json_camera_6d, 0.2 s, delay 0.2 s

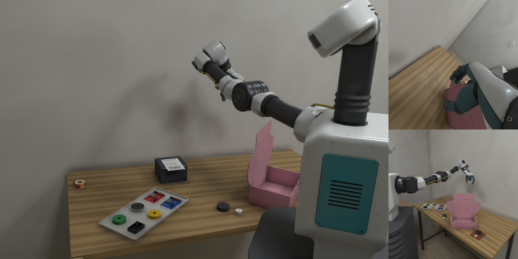R 154 -136 1505, -5 95 32, 87 -11 48, 50, tips 15 15 124, 24 79 125, 6 79 125, -10 40 66, -21 39 60. Base. Camera 1510, 4 -95 -32
{"arm": {"position": [0.154, -0.136, 1.505], "rotation": [-0.487, -0.303, 0.819, 0.872, -0.114, 0.476], "gripper": 0.050, "thumb": [0.015, 0.015, 0.124], "index": [0.024, 0.079, 0.125], "middle": [0.006, 0.079, 0.125], "ring": [-0.010, 0.040, 0.066], "little": [-0.021, 0.039, 0.060]}, "base": [0.000, 0.000, 0.000]}

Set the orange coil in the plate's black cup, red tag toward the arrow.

{"arm": {"position": [0.154, -0.136, 1.504], "rotation": [-0.487, -0.303, 0.819, 0.872, -0.114, 0.476], "gripper": 0.050, "thumb": [0.015, 0.014, 0.124], "index": [0.024, 0.080, 0.125], "middle": [0.006, 0.079, 0.125], "ring": [-0.010, 0.040, 0.066], "little": [-0.022, 0.039, 0.060]}, "base": [0.086, 0.003, 0.118]}
